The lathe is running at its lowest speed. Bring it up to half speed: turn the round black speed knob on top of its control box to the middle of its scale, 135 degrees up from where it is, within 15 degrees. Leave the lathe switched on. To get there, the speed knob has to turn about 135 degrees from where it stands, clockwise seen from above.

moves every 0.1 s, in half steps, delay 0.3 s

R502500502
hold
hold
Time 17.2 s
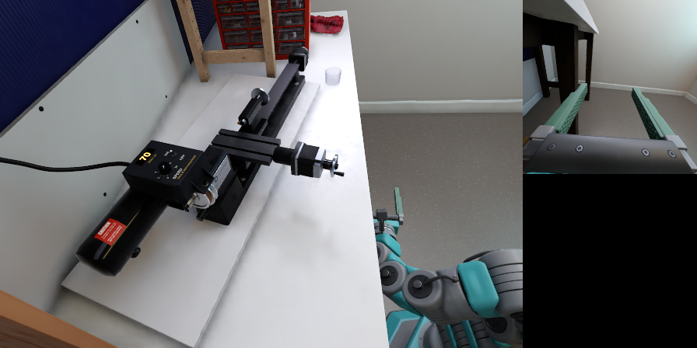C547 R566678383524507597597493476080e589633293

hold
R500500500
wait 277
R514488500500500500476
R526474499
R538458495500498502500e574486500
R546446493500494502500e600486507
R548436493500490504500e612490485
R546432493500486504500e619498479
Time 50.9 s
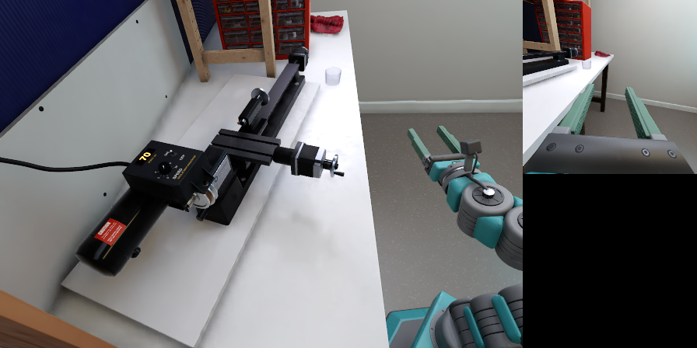C547 R582623380499508600600500501056e638604288

hold
hold
hold
hold
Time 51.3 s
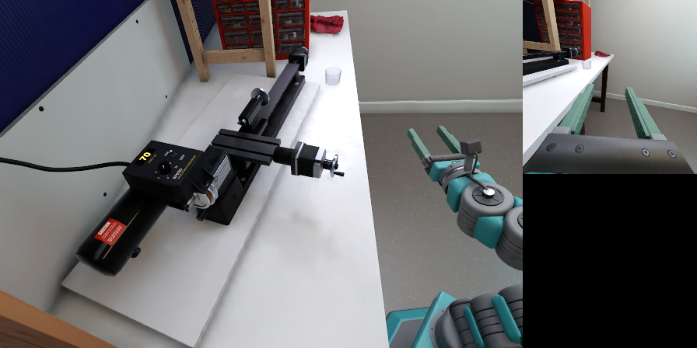C547 R582623380499508600600500501056e638604288

hold
hold
hold
hold
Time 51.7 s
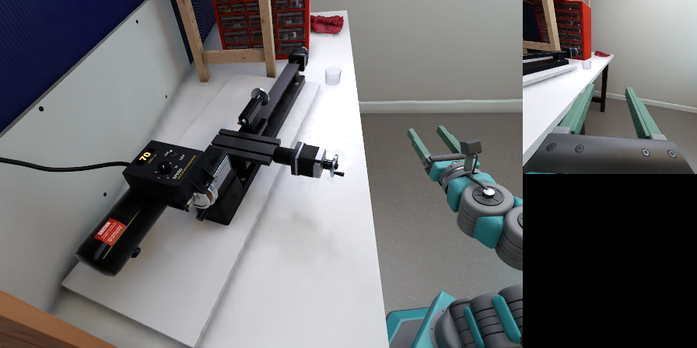C547 R582623380499508600600500501056e638604288

hold
hold
hold
hold
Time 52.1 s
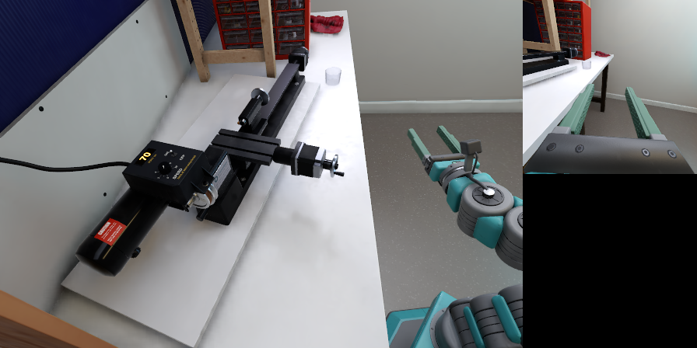C547 R582623380499508600600500501056e638604288

hold
hold
hold
hold
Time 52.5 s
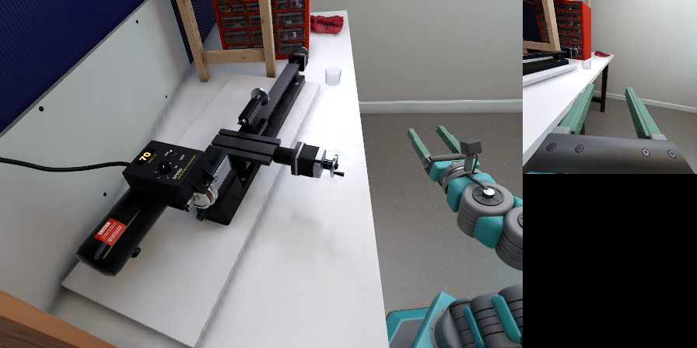C547 R582623380499508600600500501056e638604288

hold
hold
hold
hold
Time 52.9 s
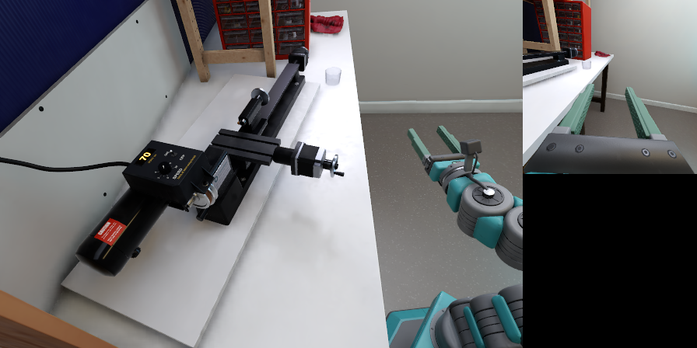C547 R582623380499508600600500501056e638604288

hold
hold
hold
hold
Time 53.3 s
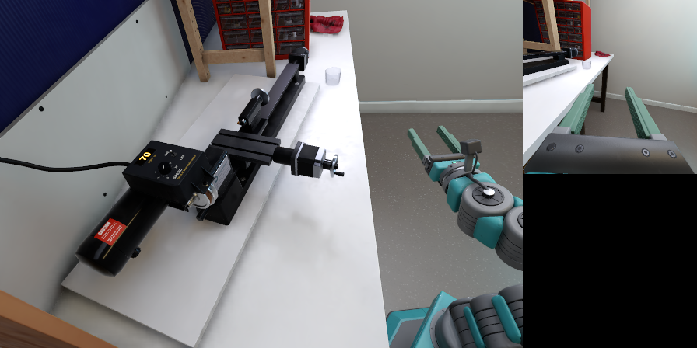C547 R582623380499508600600500501056e638604288

hold
hold
hold
hold
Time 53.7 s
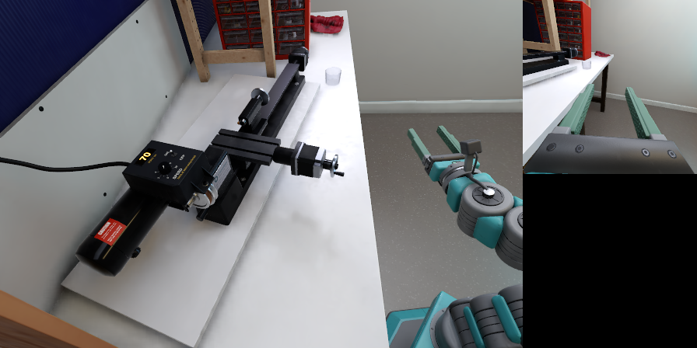C547 R582623380499508600600500501056e638604288

hold
hold
hold
hold
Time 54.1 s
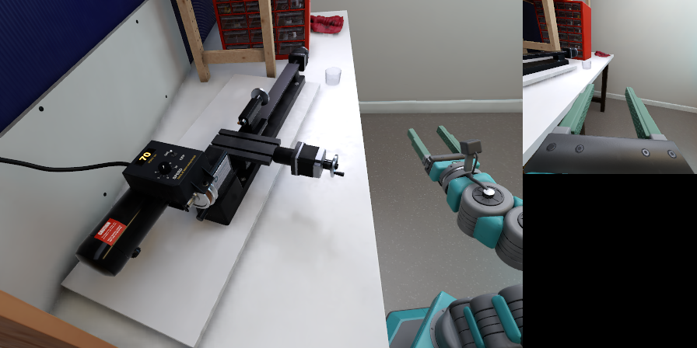C547 R582623380499508600600500501056e638604288

hold
hold
hold
hold
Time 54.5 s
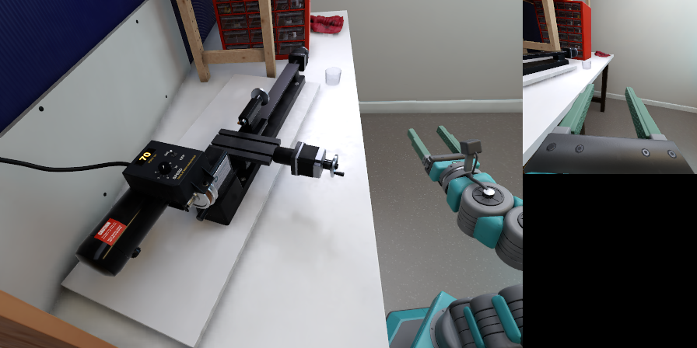C547 R582622380499508600600500501056e638604288

hold
hold
hold
hold
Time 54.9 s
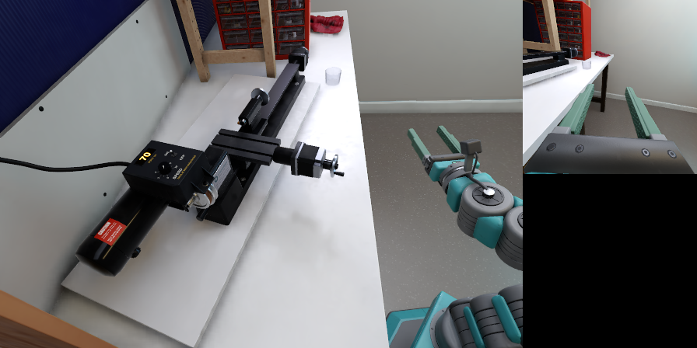C547 R582623380499508600600500501056e638604288

hold
hold
hold
hold
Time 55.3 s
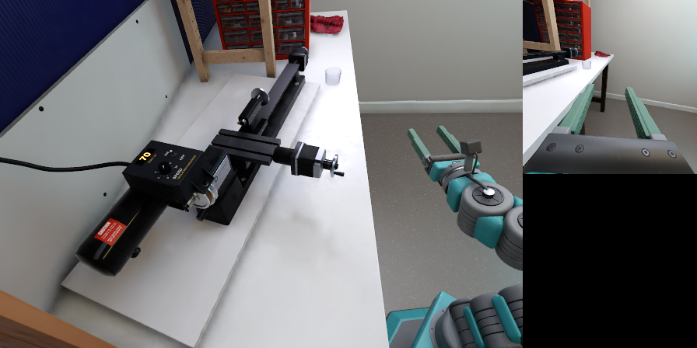C547 R582623380499508600600500501056e638604288

hold
hold
hold
hold
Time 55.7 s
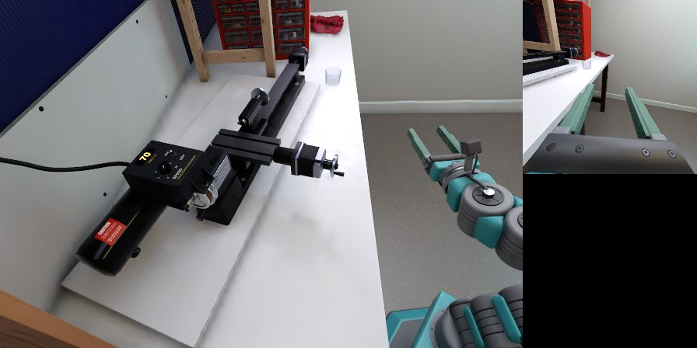C547 R582623380499508600600500501056e638604288

hold
hold
hold
hold
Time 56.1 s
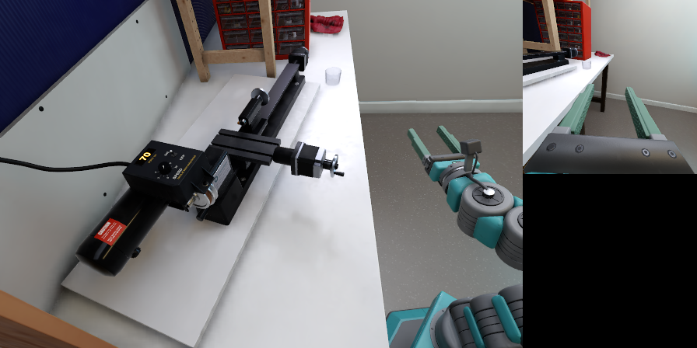C547 R582623380499508600600500501056e638604288

hold
hold
hold
hold
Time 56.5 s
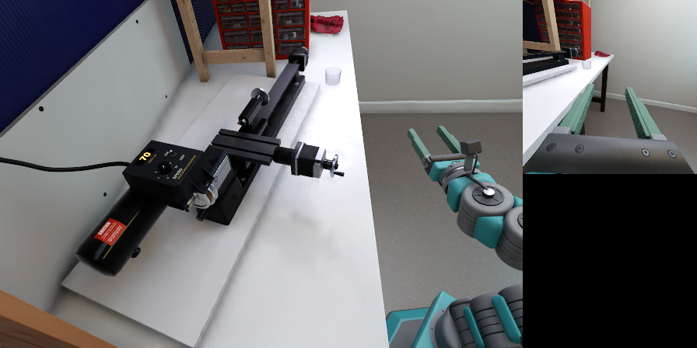C547 R582623380499508600600500501056e638604288

hold
hold
hold
hold
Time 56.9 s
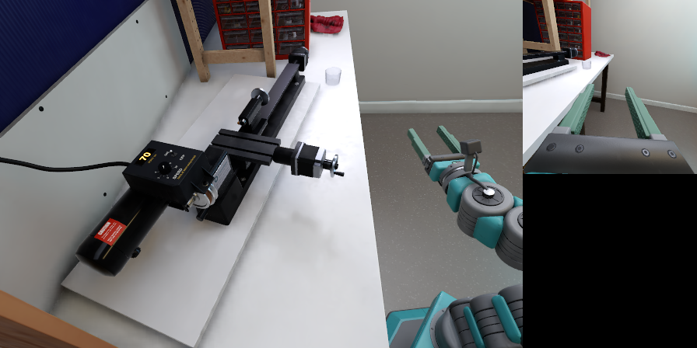C547 R582623380499508600600500501056e638604288

hold
hold
hold
hold
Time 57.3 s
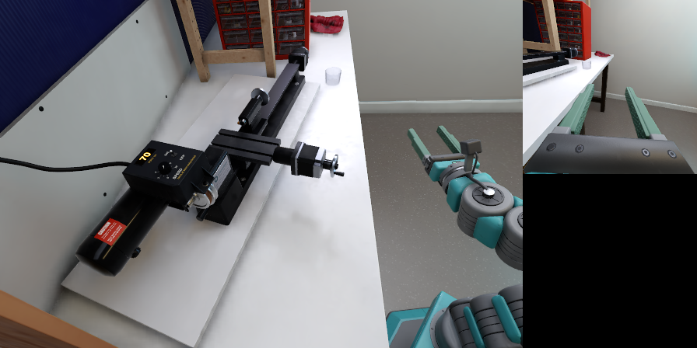C547 R582622380499508600600500501056e638604288

hold
hold
hold
hold
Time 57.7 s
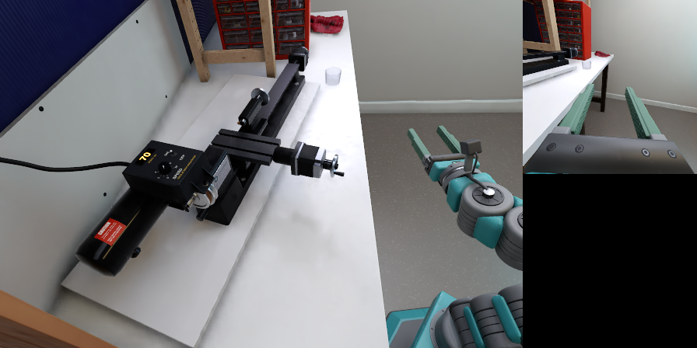C547 R582622380499508600600500501056e638604288

hold
hold
hold
hold
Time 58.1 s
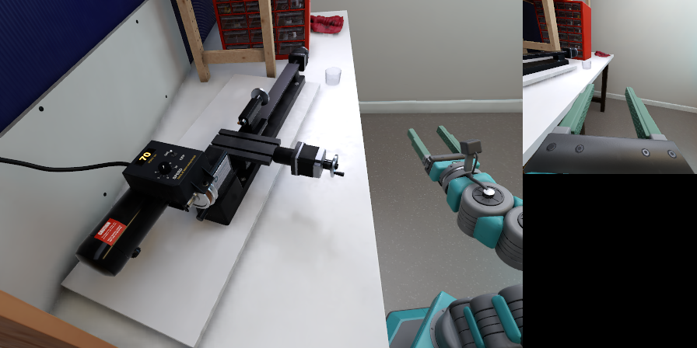C547 R582622380499508600600500501056e638604288

hold
hold
hold
hold
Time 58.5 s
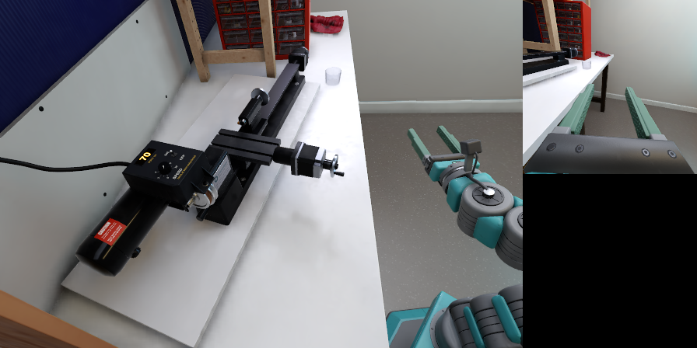C547 R582622380499508600600500501056e638604288

hold
hold
hold
hold
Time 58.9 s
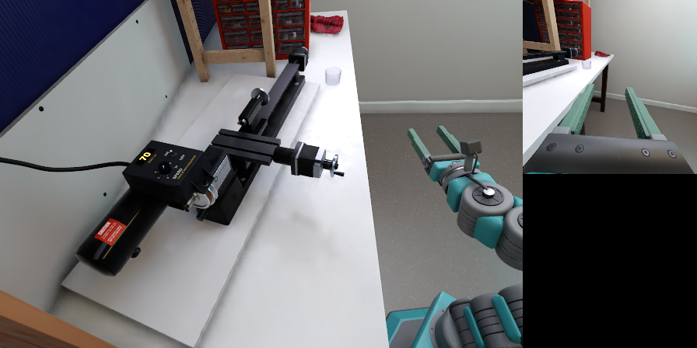C547 R582623380499508600600500501056e638604288

hold
hold
hold
hold
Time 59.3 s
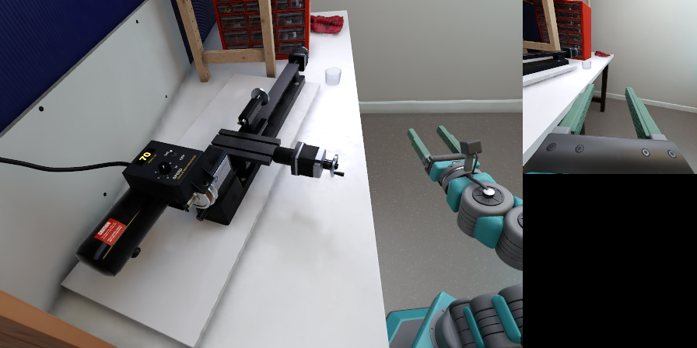C547 R582622380499508600600500501056e638604288

hold
hold
hold
hold
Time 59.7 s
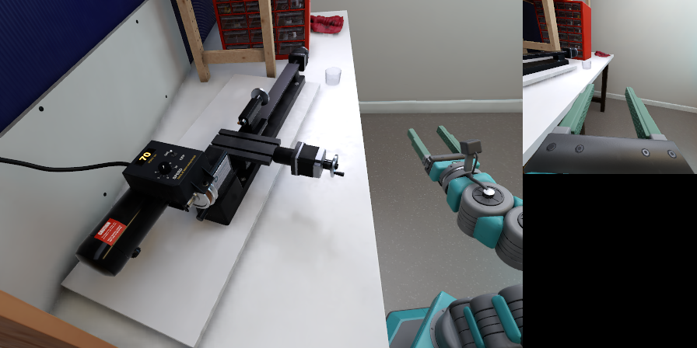C547 R582622380499508600600500501056e638604288

hold
hold
hold
hold
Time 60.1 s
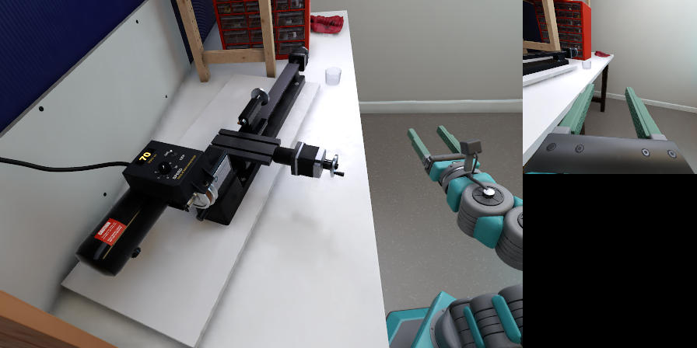C547 R582622380499508600600500501056e638604288

hold
hold
hold
hold
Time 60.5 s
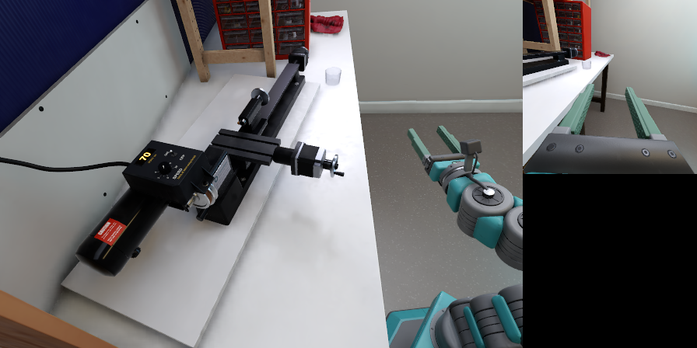C547 R582623380499508600600500501056e638604288

hold
hold
R492484500500494500500
R480466495500486500500
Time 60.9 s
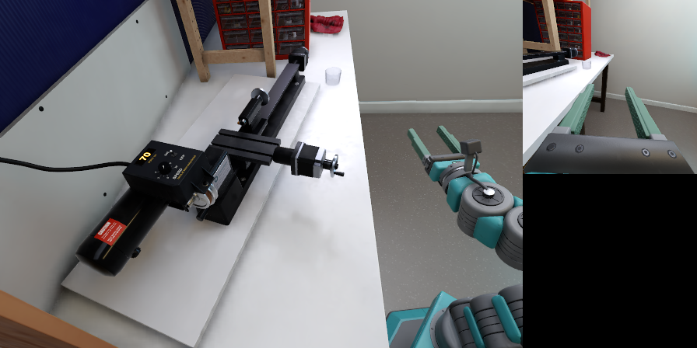C547 R582622380499508600600500501056e638604288

R466448489500478500500
R454436485500472500500
R442428481502468500500e534490517
R431426474504464500500e525488525
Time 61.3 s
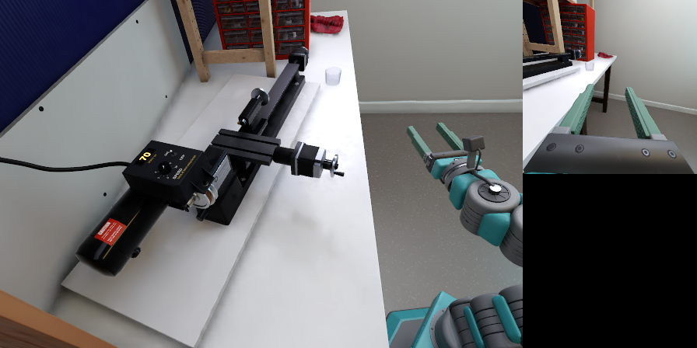C547 R580619380494508600600500506056e640604288

R423430470504464502500e515488522
R417436466506464502500e505488522
R409440464508464504500e495488522
R409444464510464504500e489490520
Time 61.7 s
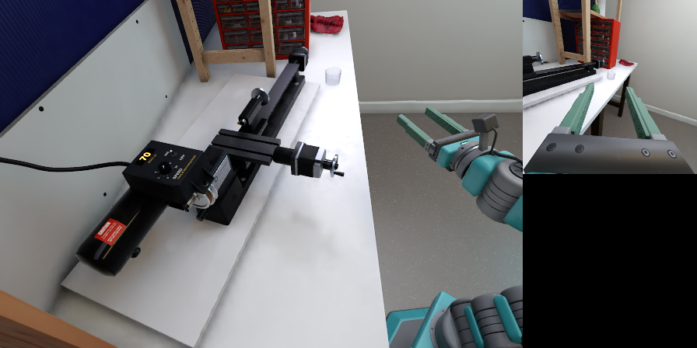C547 R568604375471508595596500529056e646601291

R407452460512464506500e486492518
R405456460510464508500e480492517
R403460458510464508500e472490513
R403462458510464508500e470492511
